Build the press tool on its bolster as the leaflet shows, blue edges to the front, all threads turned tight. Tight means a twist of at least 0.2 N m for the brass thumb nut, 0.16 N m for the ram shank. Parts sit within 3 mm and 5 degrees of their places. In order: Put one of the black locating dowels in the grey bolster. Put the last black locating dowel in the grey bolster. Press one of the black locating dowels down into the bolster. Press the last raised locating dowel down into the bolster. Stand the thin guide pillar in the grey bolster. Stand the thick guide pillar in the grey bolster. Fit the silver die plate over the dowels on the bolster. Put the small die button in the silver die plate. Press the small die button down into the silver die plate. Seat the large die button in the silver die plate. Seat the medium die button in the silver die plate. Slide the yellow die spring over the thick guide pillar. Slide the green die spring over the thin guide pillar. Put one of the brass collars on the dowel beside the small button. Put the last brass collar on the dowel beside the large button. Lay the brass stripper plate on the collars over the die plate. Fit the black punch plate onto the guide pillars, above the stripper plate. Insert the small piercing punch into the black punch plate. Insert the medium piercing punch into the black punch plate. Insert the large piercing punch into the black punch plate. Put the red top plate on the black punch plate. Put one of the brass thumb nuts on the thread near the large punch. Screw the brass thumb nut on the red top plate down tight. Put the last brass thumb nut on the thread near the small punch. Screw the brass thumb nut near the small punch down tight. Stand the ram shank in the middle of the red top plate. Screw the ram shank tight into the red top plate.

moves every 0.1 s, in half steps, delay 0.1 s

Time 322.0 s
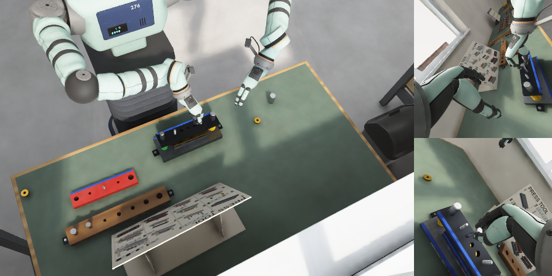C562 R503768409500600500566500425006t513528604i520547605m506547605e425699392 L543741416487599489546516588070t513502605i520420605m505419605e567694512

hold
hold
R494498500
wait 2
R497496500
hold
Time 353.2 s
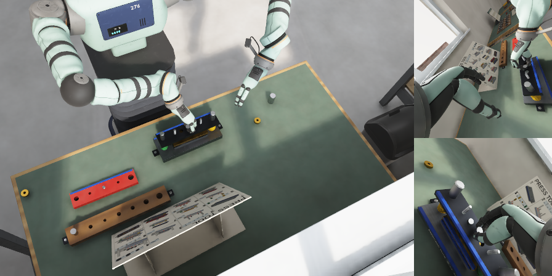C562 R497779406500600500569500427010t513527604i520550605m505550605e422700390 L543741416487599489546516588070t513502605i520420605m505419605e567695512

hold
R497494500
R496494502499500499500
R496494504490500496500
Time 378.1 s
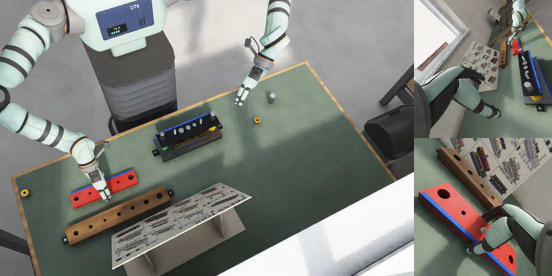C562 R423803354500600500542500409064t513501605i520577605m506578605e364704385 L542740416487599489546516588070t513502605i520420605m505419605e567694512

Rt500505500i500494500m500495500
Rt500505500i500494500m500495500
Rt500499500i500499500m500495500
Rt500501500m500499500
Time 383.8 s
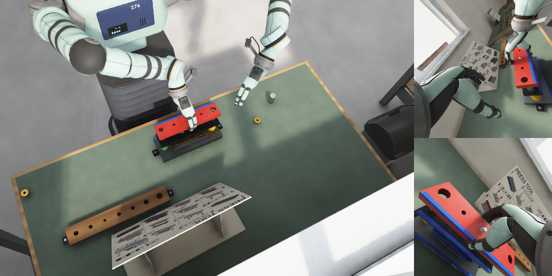C562 R497768407498600500544501410049t513508605i520570605m505570605e432679402 L543741416487599489546516588070t513502605i520420605m505419605e567694512

R496504502
R496504502
R496504502
hold
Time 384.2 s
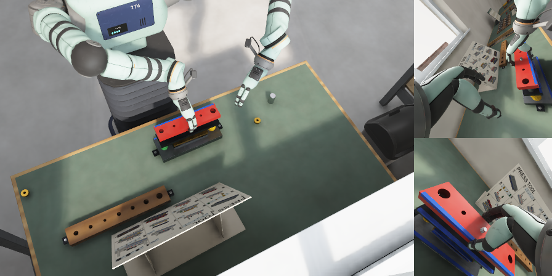C562 R497770406498600500544501410049t513508605i520570605m505570605e433681402 L543741416487599489546516588070t513502605i520420605m505419605e567694512

hold
hold
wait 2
R497496500501498496500
R497498500504498493500
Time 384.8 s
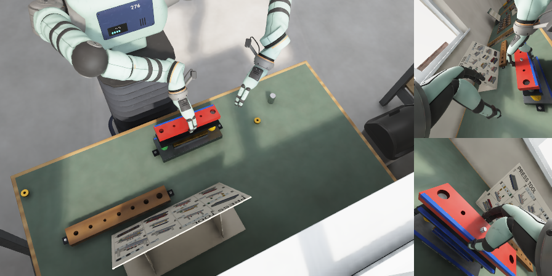C562 R497771407498600500544501410049t513508605i520570605m505570605e433681402 L543741416487599489546516588070t513502605i520420605m505419605e567694512

hold
R497494500
R497498503
R497502503
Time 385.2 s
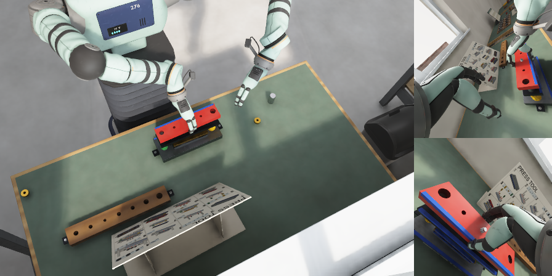C562 R497772406501600502545501411049t513508605i520570605m505570605e432682400 L543741415487599489546516588070t513502605i520420605m505419605e567694512

R497502500
R497500500
hold
R496494502
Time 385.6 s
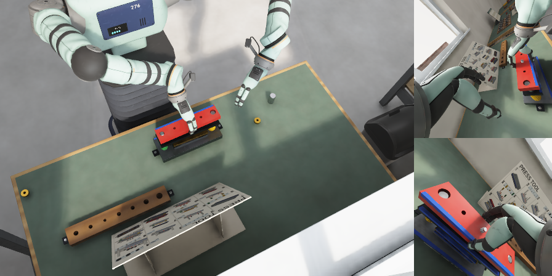C562 R497773406501600502545501411049t513508605i520570605m505570605e432684400 L543741416487599489546516588070t513502605i520420605m505419605e567694512

hold
hold
Rt504553476m500473491
hold
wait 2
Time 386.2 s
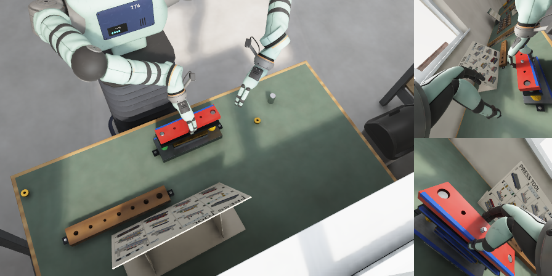C562 R497773406501600502545501411049t513508605i521570605m507570605e432684400 L543741416487599489546516588070t513502605i520420605m505419605e567694512

hold
hold
R496500502499500501500
R499508501497500503500
R499514501497500503500
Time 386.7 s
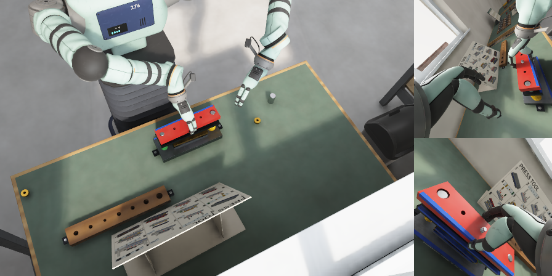C562 R497774406500600501544501410049t513508605i521570605m508570605e433684401 L543741416487599489546516588070t513502605i520420605m505419605e567694512

R497516500
R497514500
R496510502t506553475i496469491
R496502502
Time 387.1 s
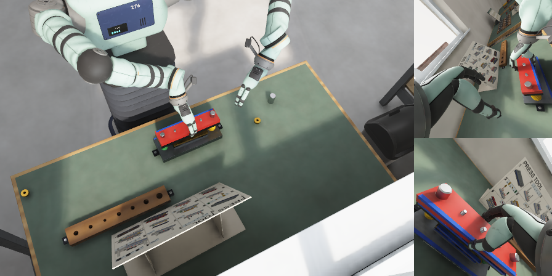C562 R497779406499600500544501410049t512508605i521569605m508570605e435687401 L543741416487599489546516588070t513502605i520420605m505419605e567694512

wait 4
R497498500t503530494i498484498m498485497
Rt500501500i500499500m500499500
Rt500499500i500501500m500501500
Rt500499500i500502500m501502500
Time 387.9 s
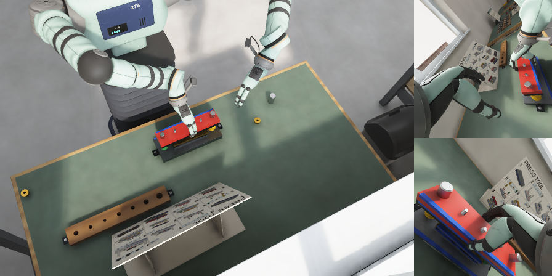C562 R497780406499600500544501410050t512508605i520570605m507570605e435688401 L543741416487599489546516588070t513502605i520420605m505419605e567694512

Rt500500499i500502500m501502500
Rt500499499i500502500m501502500
Rt500494499i500508500m499507500
Rt500489499i500512500m498512500
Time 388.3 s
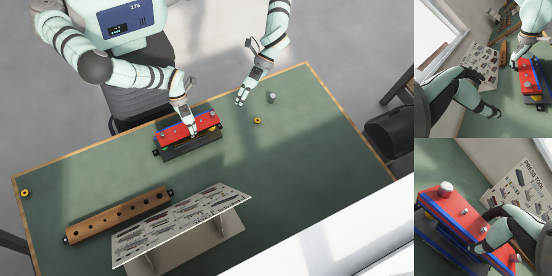C562 R497780406499600500544501410056t512504604i520573605m508573605e435688401 L543741416487599489546516588070t513502605i520420605m505419605e567694512

Rt500493500
Rt500498501i500504500m499504500
R496490502t500502501i500498500m499499500
R496480502i500496500m499497500
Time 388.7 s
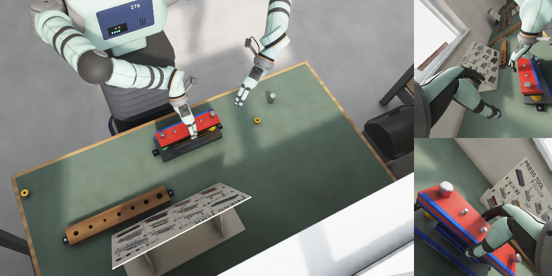C562 R497779406499600500544501410074t512497604i520584605m506584605e435688401 L543741416487599489546516588070t513502605i520420605m505419605e567694512

R499470501i500496500m499496500
R499460501
R496460502
R497470500
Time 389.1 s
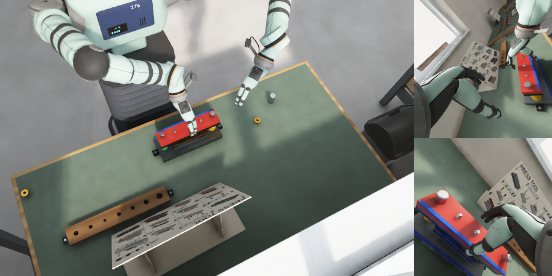C562 R497774406499600500544501410069t512498604i520580605m505580605e433684401 L543741416487599489546516588070t513502605i520420605m505419605e567694512

R497484500
hold
hold
R497496503
hold
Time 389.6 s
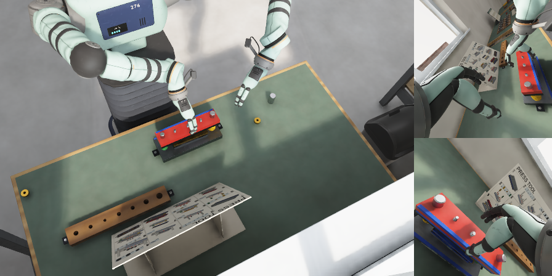C562 R497770406499600500544501410068t512498604i520580605m505580605e432681401 L543741416487599489546516588070t513502605i520420605m505419605e567694512

Ri499501500
Rt500498500i498503500m499489498
Rt500495500i495506500m499469486
Rt500492499i494507499m500460466
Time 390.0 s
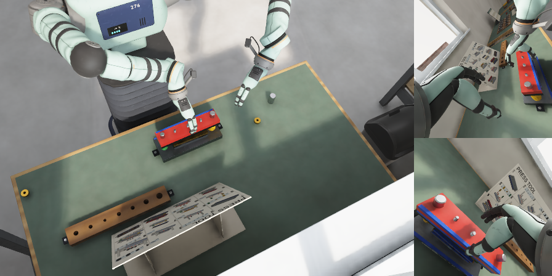C562 R497770406499600500544501410068t512498604i520580605m505579605e432681401 L543741416487599489546516588070t513502605i520420605m505419605e567694512

Rt501493499i495505499m501471462
Ri497503499m501488473
hold
Rm500499496
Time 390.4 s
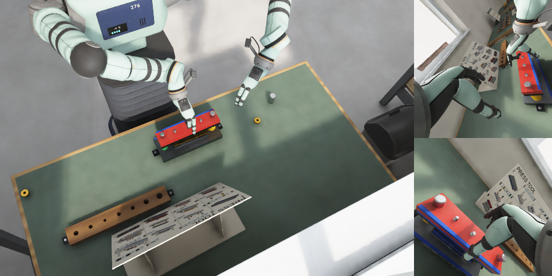C562 R497770406499600500544501410060t513490603i513588604m505537567e432681401 L543741416487599489546516588070t513502605i520420605m505419605e567694512

hold
R497498500
L496498502
R497498500e506496505 Le500490497
Re507494507 L497498500e500484494
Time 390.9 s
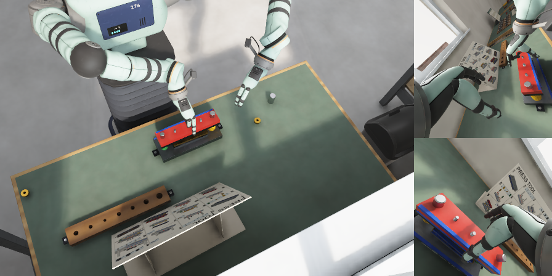C562 R497770406499600500544501410060t513489603i513589604m505536563e432681401 L543741416487599489546516588070t513502605i520420605m505419605e567694512

Re507496504 Le500482494
R496502502e507498504 Le501482496
Re509496505 Le500480494
Re507498504 Le500484494
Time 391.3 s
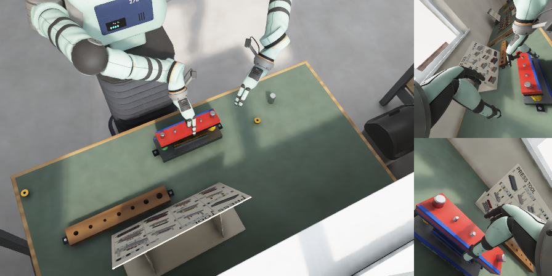C562 R497770406499600500544501410060t513489603i513589604m505536563e434679402 L542740416487599489546516588070t513502605i520420605m505419605e567690512

Re506498502 Le500486494
Re506496502 Le500482494
Re506494505 Le501478493
R496498502e507494507 Le500478494
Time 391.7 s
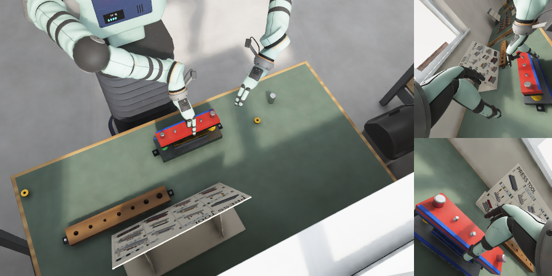C562 R497770406499600500544501410060t513489603i513589604m505536563e435678403 L542741415487599489546516588070t513502605i520420605m505419605e567686511

R497498503e506496505 Le501482493
Re504498504 L496498502e500484494
R497496500e504496504 Le501486496
Re503500503 L497498500e500494497
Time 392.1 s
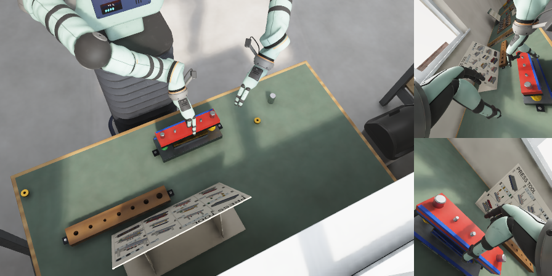C562 R497770406499600500544501410060t513489603i513589604m505536563e436676404 L542740416487599489546516588070t513502605i520420605m505419605e566681509

Re501500501 L497494500e501496499
hold
hold
L497496503
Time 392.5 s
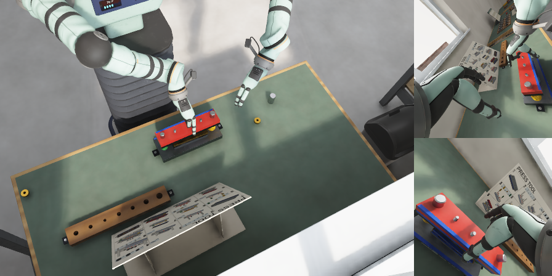C562 R497770406499600500544501410060t513489603i513589604m505536563e436676405 L543741415487599489546516588070t513502605i520420605m505419605e566680509

hold
hold
Re494508495
Re475538478
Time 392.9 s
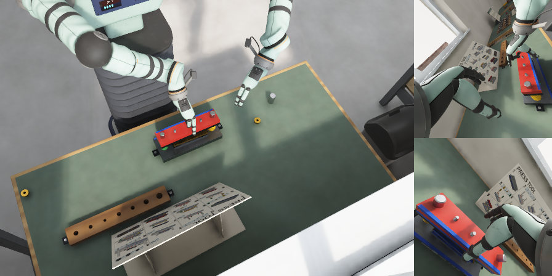C562 R497770406499600500544501410060t513489603i513589604m505536563e436676405 L543741416487599489546516588070t513502605i520420605m505419605e566680509

Re463562470
R496498502e456578472
Re455584479
Re457588489
